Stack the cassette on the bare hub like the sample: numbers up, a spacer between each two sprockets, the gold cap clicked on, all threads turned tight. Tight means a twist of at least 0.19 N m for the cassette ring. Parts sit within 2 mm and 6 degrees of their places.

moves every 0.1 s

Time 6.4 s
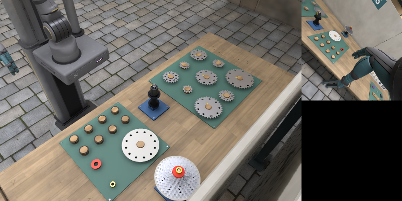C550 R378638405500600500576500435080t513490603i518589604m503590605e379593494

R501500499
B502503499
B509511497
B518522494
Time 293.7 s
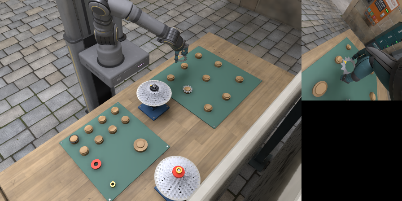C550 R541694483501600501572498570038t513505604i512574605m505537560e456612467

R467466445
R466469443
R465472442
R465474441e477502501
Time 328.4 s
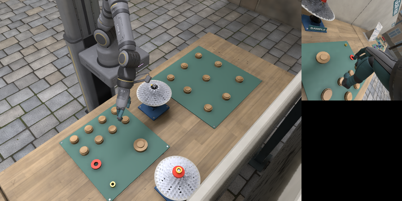C550 R475687386500600500464500407032t513508592i513570592m505537562e465608483

R460523449500503500500
R460525450500504500500
R461527450500504500500
R463529451
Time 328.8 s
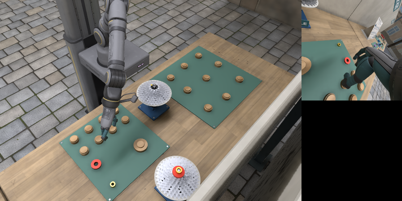C550 R462695369500600500460500408032t513508592i513570592m505537562e470615468

R464532453499503500500
R466533456499503500500
R471534462500503500500
R477532470500503499500
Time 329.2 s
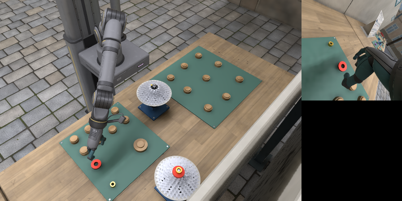C550 R451706355500600500458500409032t513508592i513570592m505537562e467625453

R485528480
R491522488
R496514494
hold
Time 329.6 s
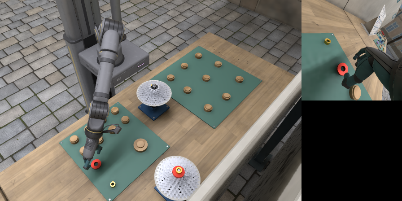C550 R448712351500600500456500410032t513508592i513570592m505537562e465632447

hold
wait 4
R501499501
hold
hold
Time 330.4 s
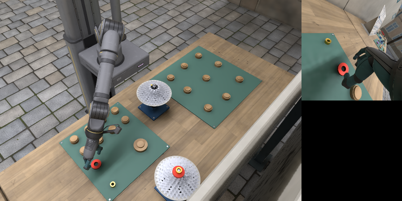C550 R448713351500600500456500410032t513508592i513570592m505537562e465632447

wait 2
Rt500500501i500500501
Rt501497506i501505507m500501510
Rt502490511i502512512m499512530
Rt502485511i504517510m499531540
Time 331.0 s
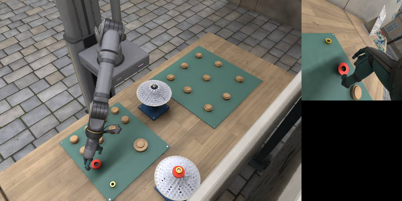C550 R448713351500600500456500410039t514505597i513576600m505537573e465632447

Rt499485506i506512505m500549532
Rt499490501m501539515
Ri504501500m502527503
Rt499498500
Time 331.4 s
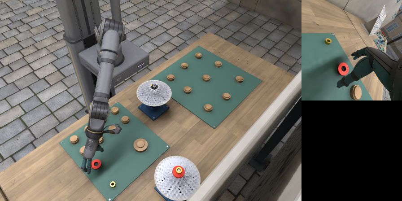C550 R448713351500600500456500410080t513490603i520589604m505586606e465632447

hold
hold
R501505500t500501500i500499500m500500499
R501510500t500507501i500494501m500494500
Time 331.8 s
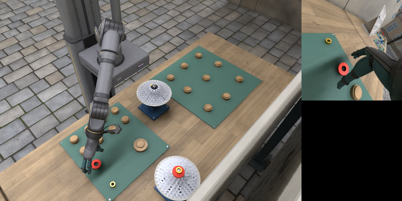C550 R448714351500600500456500410080t512490603i520588605m506588605e465632447

R501515500t500512501i500488501m500488500
R500516500t500512501i500486500m500488500
R500515500i500489500m500488500
R500513500t500506499i500496500m500495500
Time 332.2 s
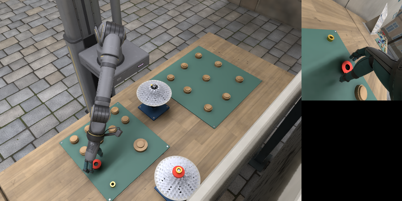C550 R448719351500600500456500410058t513503606i520573605m506575605e466635445

R500510500t500504498i500498500m500496500
Rt500499500i500497500m500497500
Rt501511500i499491500m500491499
R500500500500500501500t500505500i500498500m500498500
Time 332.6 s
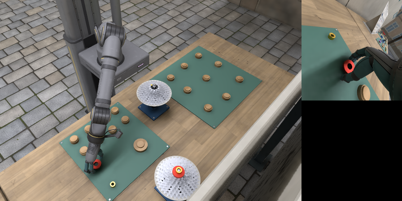C550 R448721351500600500456500410052t513506605i520570605m506570605e466636444

Rt501514499i500496500m500495499
Rt500497500i500504500m500504501
Rt500495500m500503500
Rt499497500i501500500m500501500
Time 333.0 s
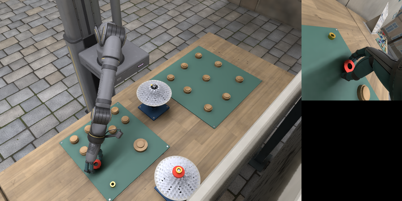C550 R448721351500600500456500410048t513510605i520570605m506570605e466636444

Rt500504500i500493500m500494500
Rt500505500i500489500m500489500
Rt500505500i500495500m500495500
Rt500504500i500495500m500495500
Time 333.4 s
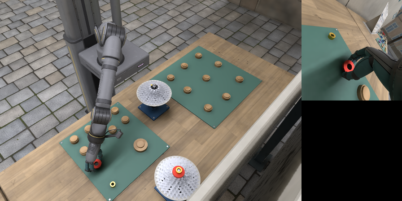C550 R448721351500600500456500410036t513513605i520562606m506563605e466636444

Ri500499500m500499500
Rt500508499i499495499m500496499
Rt501514497i499493498m499494498
Rt501515497m499493498
R501495501500499500500t501516497i499492499m500491498
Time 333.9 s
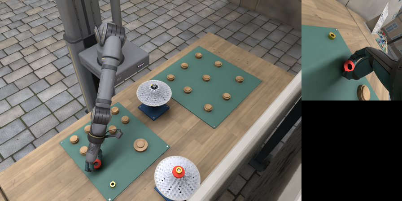C550 R448721351500600500456500410033t513515604i520561605m505562605e466636444

R501487501i499491499
R502474502500496500500
R503461504500492500500
R506452508500486500500
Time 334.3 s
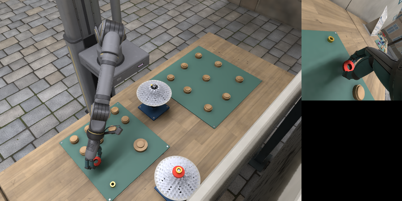C550 R449716352500600500458500409033t513515605i520560606m506561605e465632447

R510446513500480500500
R515445519500477500500
R519446524500475500500
R523449529500475500500
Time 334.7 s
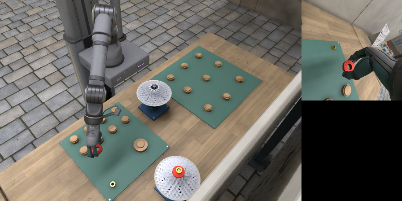C550 R453697357500600500482500402033t513515605i520560606m506561605e457620456

R525453532500474500500
R528457536501474499500
R530461538501474499500
R532465541501474500500
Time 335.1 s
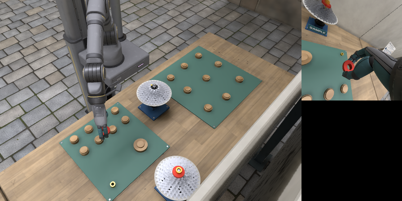C550 R461682368500600499511500401033t513515605i520560606m506561605e451611469

R534469542500474500500
R535472544500475500500
R536475545501475499500
R537479546501474499500
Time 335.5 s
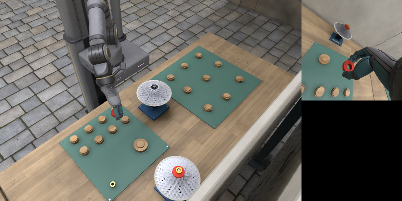C550 R471673381499600499536499407033t513515605i520560606m506561605e450606481

R538482547501474499500
R538486548501474500500
R538488548501475500500
R539492549501474500500
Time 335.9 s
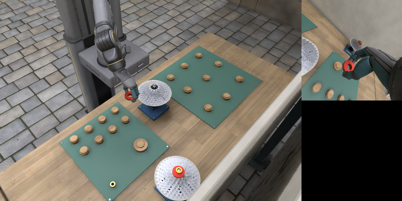C550 R483668396500600499561499421033t513515605i520560606m506561605e451604492

R539496549501474499500
R538501548501474499500
R537507547501475500500
R535514544501477500500
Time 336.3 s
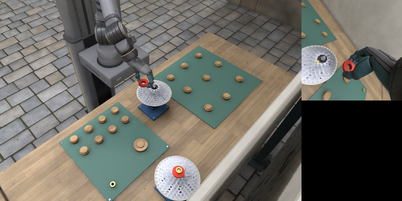C550 R497667414500600499583500445033t513515605i520560606m506561605e451604499

R531522539501480500500
R524528530501485500500
R515530519501490500500
R508527510
